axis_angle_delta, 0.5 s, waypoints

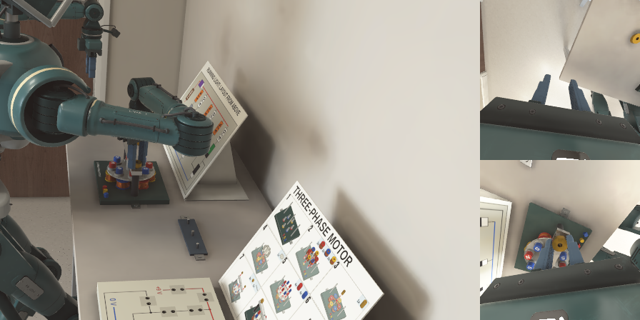R 325 -118 116, 0 0 -100, -96 -30 0, 26. L 438 461 177, 0 0 -100, -21 -98 0, 37. Base. Camera -470 -1583 896, 56 72 -41, 82 -56 13

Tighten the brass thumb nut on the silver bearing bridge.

right position: 0.0 0.0 0.2; rotation: -0.63 0.26 -0.73 0.1; gripper: 4.1
left position: 0.0 0.0 0.0
base: 0.0 0.0 0.0
